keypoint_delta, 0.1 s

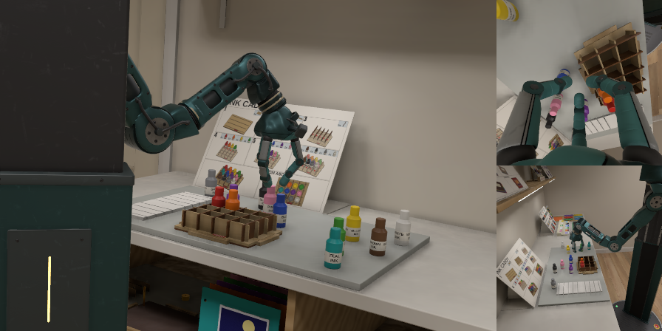R 74 271 1392, 0 100 0, -100 0 -1, 27, tips 0 -22 152, 19 11 152, -18 11 153. Base. Camera 405, 1 17 98, 100 -7 0

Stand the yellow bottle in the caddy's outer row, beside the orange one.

R556504493504500502496500496t500500501i499499500m500500500 B500500500
